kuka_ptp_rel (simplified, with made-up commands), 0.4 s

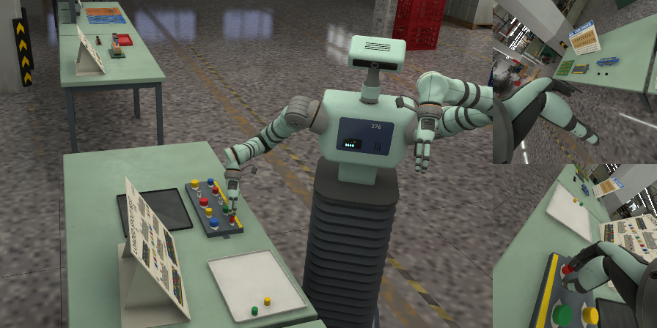R joints -33 30 32 131 79 -81 7, 237 -435 66, 0 -1 -100, 99 11 0, 26, tips 13 20 104, 18 58 106, 3 59 106. L joints 119 58 -77 91 121 -103 91, 522 121 484, 0 0 -100, -100 0 0, 81, tips 13 10 103, 18 -89 104, 3 -90 105. Torso joints 298. Base. Camera 1806 -103 1056, -88 -16 -44, -20 98 4

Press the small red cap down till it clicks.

R: PTP_REL {A1 0.66, A2 -1.76, A3 -1.63, A4 -2.50, A5 -2.07, A6 1.97, A7 -3.22}
R: GRIP(26.3)
L: PTP_REL {A1 0.12, A2 -0.35, A3 -0.07, A4 -0.28, A5 0.02, A6 -0.10, A7 0.08}
